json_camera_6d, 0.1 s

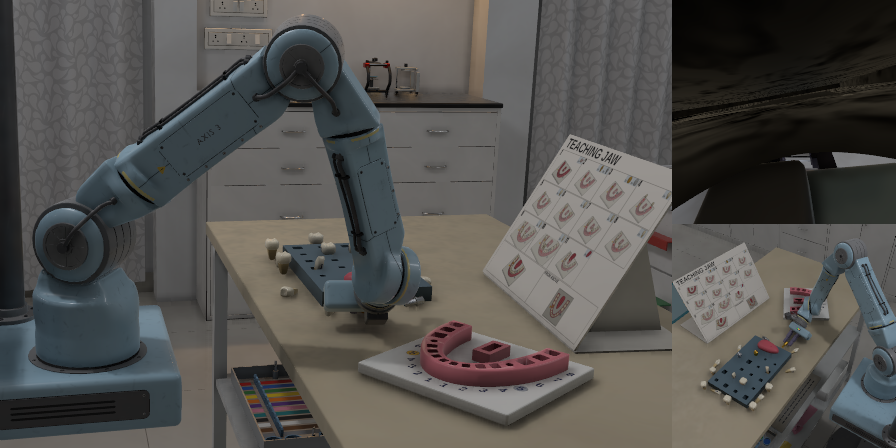R 53 133 1547, -9 32 94, -100 -1 -9, 19. Base. Camera 494, 3 -97 -23
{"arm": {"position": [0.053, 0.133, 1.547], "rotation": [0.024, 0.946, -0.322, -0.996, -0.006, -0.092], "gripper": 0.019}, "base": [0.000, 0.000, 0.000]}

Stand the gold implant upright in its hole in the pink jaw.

{"arm": {"position": [0.053, 0.133, 1.547], "rotation": [0.024, 0.947, -0.320, -0.996, -0.005, -0.092], "gripper": 0.009}, "base": [0.000, 0.000, 0.000]}
